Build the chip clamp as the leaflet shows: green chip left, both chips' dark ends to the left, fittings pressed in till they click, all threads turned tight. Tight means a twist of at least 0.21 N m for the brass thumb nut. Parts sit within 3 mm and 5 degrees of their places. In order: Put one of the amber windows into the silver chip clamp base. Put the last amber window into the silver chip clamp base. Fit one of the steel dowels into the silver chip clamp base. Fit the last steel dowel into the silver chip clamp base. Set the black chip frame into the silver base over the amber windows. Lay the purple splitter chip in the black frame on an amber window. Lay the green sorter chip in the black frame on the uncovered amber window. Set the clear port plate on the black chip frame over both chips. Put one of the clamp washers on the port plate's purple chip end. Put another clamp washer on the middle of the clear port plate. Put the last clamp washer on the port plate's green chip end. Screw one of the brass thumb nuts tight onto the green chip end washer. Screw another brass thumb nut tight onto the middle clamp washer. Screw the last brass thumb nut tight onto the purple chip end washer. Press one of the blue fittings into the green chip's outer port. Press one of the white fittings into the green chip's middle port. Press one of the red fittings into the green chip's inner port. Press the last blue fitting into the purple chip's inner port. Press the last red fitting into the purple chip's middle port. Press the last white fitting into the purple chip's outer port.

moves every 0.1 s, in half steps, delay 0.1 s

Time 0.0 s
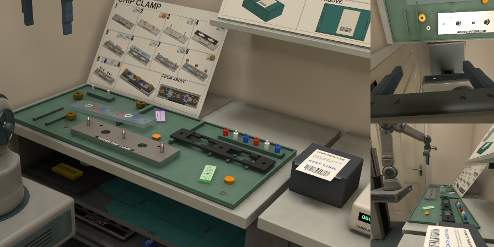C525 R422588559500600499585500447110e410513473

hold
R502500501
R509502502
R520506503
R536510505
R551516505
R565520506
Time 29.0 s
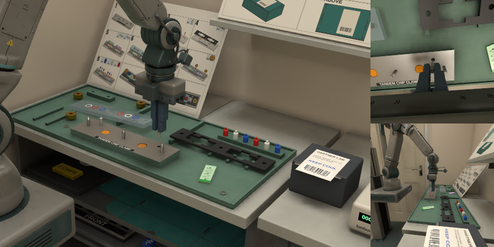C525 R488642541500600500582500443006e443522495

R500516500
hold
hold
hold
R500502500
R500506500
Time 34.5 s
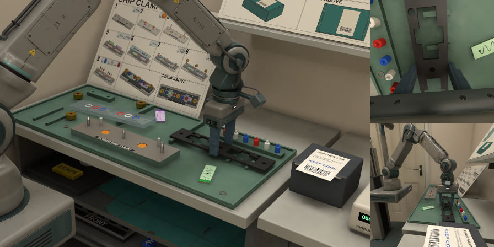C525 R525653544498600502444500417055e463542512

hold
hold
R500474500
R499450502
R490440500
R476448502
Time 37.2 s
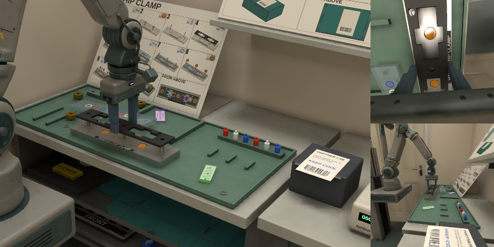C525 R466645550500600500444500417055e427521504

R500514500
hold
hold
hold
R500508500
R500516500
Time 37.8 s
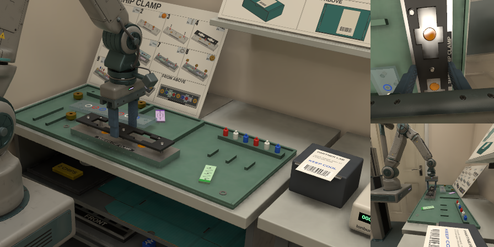C525 R466647550500600500444500417055e428522505

R500522500
R500520500
R500512500
hold
hold
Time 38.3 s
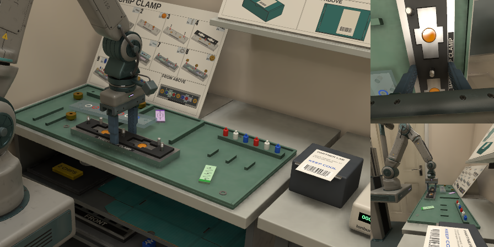C525 R466651550500600500444500417055e430523508

R500500500500500500510
hold
hold
hold
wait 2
R502474501
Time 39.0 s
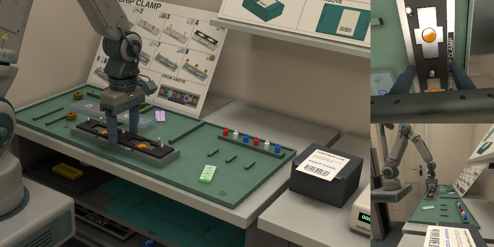C525 R466651550500600500444500417065e430523508

R504450505500494500471
R508446519500472500500
R515462536500448500500
R527482558498420499500
R533494570498398499500
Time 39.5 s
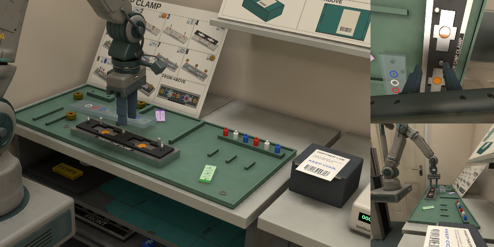C525 R468641555500600500468500405036e428521504

R535500576497388500500
R536502579499386502500
R536502579500386500500
R536500579500386500500
R536500579500386500500
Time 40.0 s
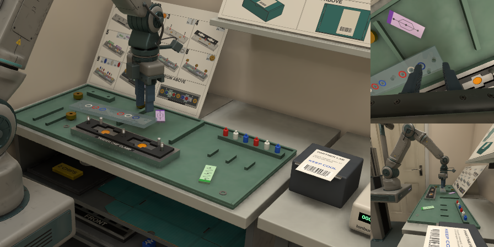C525 R477641573500600500556500417036e440529514

R535502576500388500500e560548527
R531512568501402498500
R525522556501420498500
R514538535500448500500
R506548515500476500500
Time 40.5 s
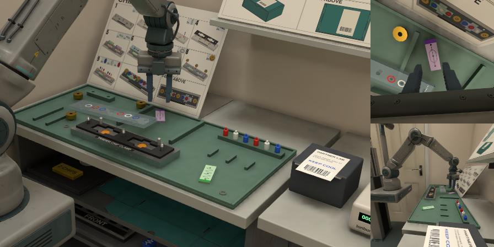C525 R485643592500600500600500495036e454542522

R502536504
R500516500
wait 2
R500500500
hold
R500502500
R500510497
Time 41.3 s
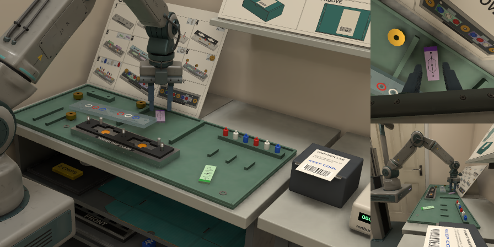C525 R486651594500600500600500506036e457546525

R500518497
R500520497
R500518500
R500512500
hold
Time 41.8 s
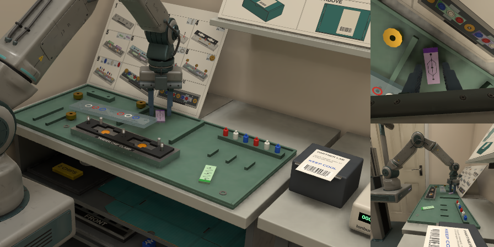C525 R486655594500600500600500506036e457548526

hold
R500500500502500501483
hold
hold
hold
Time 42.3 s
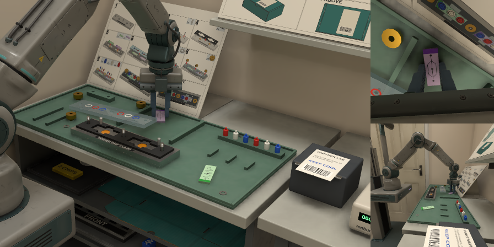C525 R486655594500600501600500505024e458548526

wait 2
R500474500
R498448499
R499436492500496500500
R497444480500490500500
R495462456500478500500
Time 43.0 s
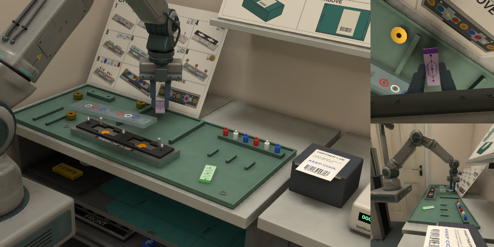C525 R486647593500600501600500507024e456544523

R489480432498466499500
R484494411500456500500
R483498400499452502500
R485500394499450502500
R483500395499448502500
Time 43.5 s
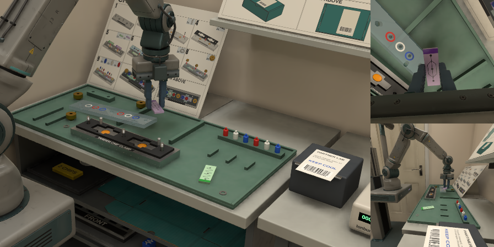C525 R483641574500600501593500538024e453533508

R483500395500448500500
R482500397500448500500
R484506411498454499500
R488514429498464499500
R493528455499478502500
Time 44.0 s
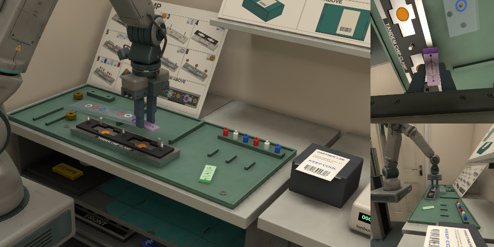C525 R479642550500600501569499573024e448523490

R495536476499488502500
R499528492
R500512497
R500502500
hold
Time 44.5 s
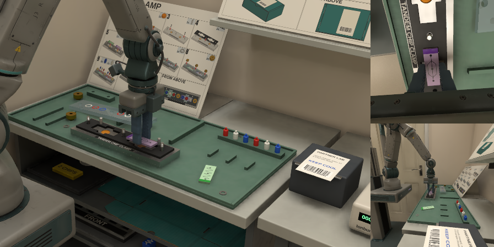C525 R478648541500600500557500582024e450524489

hold
hold
R501502498
R503504500502500501500
hold
R502502501
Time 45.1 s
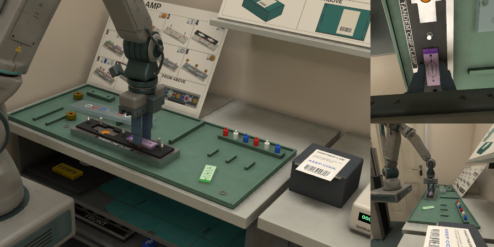C525 R478649541499600500557500582024e450524489

R499504502
R500506500
hold
hold
hold
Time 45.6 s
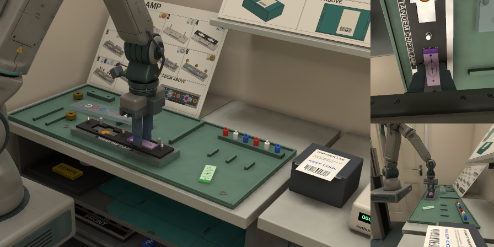C525 R478650541499600501557500582024e451525490

R500500500500500500510
R501500498500500500506
hold
hold
hold
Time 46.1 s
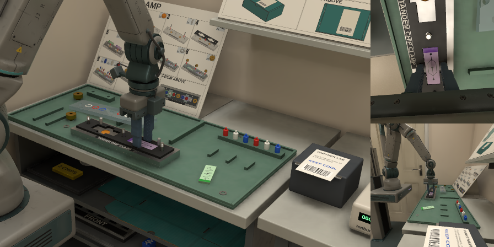C525 R478650541499600501557500582030e451525490

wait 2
R500478500
R504456498500504500507
R517454488500516500500
R534470478500532500500
R560486463500554500500
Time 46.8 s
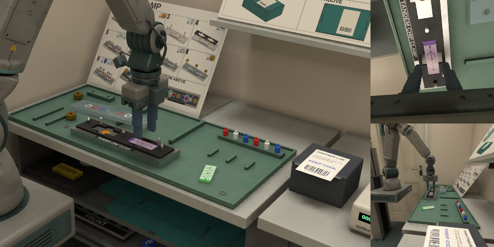C525 R481642539499600501563500577037e447522486

R578494449500570500500
R589500441498580499500
R591500441498584499500
R590500443500582500500
R586502442500578500500
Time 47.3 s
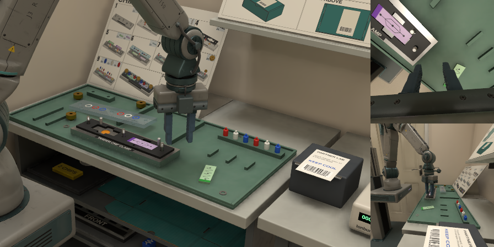C525 R502641526500600501598500520037e451523484

R570514453498564499500
R551526468498548499500
R528540483498526499500
R512546491500510500500
R501534498
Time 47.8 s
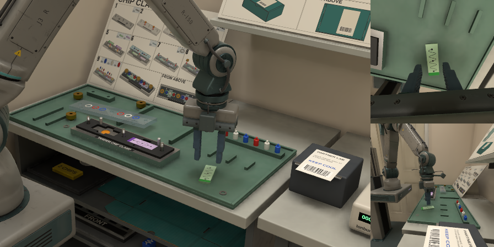C525 R517648516500600500597500476037e459528484

R500516500
hold
hold
hold
R499510502
R499518502e513508500
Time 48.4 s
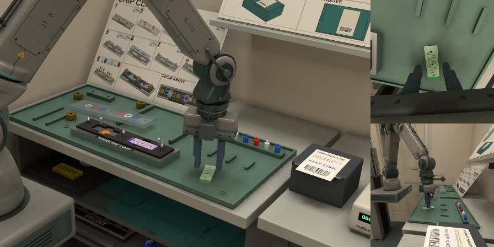C525 R517651516500600500597500476037e462530485

R502522501e514510501
R500518500e512508501
R500512500
R500504500
hold
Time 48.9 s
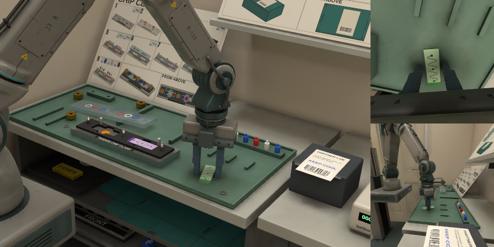C525 R517656517500600500597500476037e465532486

R500498500498500499483
hold
R500500500500500500500
R500500500
hold
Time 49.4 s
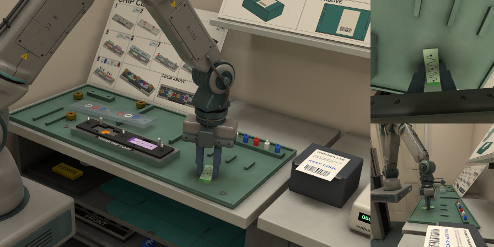C525 R517655517500600500597500476024e465532486

R499500502500500500495
hold
R500500500
hold
R500496500
R500474500
R500450500
R495436504500506500500
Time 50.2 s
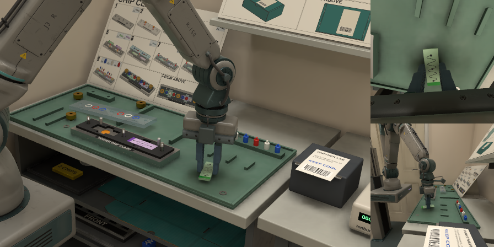C525 R517652517500600500597500476024e464531485

R487438508500514500500
R466456522500530500500
R445478537500548500500
R426492549500564500500
R417498555502574501500
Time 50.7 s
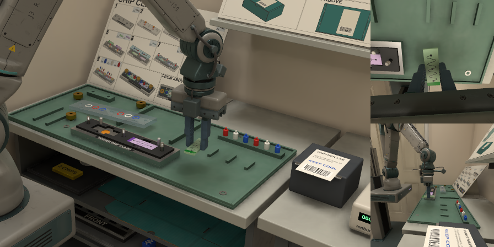C525 R510641521500600500590499456024e453525486

R411500559502578501500
R411500559502580501500
R410500560500580500500
R410500557500580500500
R411500559502580501500
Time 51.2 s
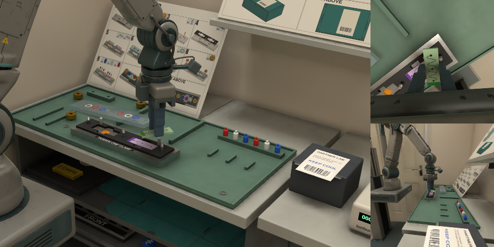C525 R484640538500600499533499406024e439521494

R411500559502582501500
R411500559502582501500
R414502558502578501500
R426508549502566501500
R444518538502552501500
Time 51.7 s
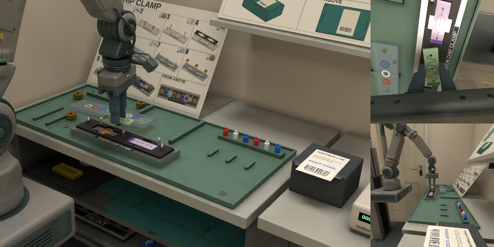C525 R461641553500600500462500407024e428520500

R465532524500532500500
R484540511500516500500
R495530504e512510517
R500514500
hold
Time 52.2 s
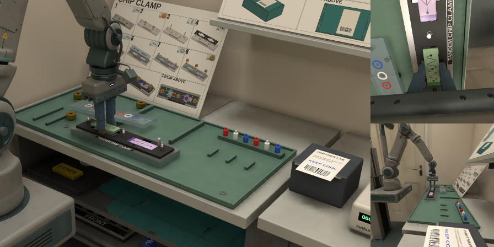C525 R454648558500600500444500417024e427522507

R500500500500500500500
hold
hold
R500502500
R498504499
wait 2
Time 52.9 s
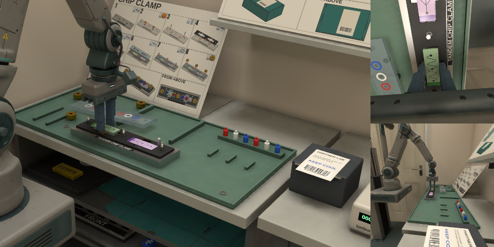C525 R454649558500600500444500417024e427523508

R500504500
R500506500
hold
hold
R500500500
hold
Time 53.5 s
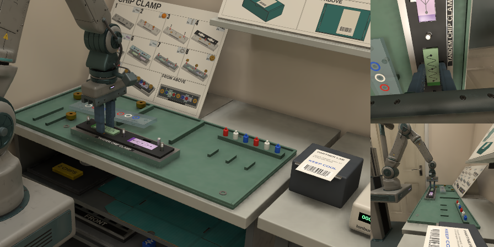C525 R454650558500600500444500417024e428523508

hold
hold
R502500501500500500510
R502500501500500500506
hold
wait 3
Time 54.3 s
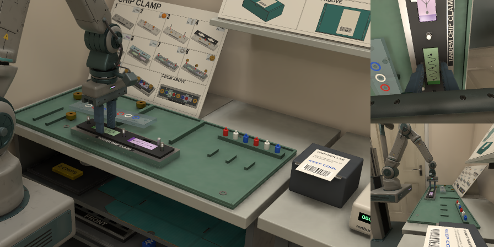C525 R454650558500600500444500417030e428523508

hold
R499476502
R500456507498500499538
R499458524500500497500
R500476550500500497500
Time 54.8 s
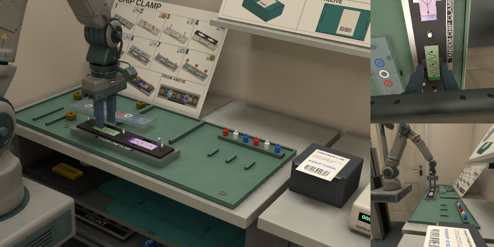C525 R454645558500600500444500417035e426521506

R501490578498500496500
R500496600496500495500
R499502604496500495500
R499506594496498495500
R501516566
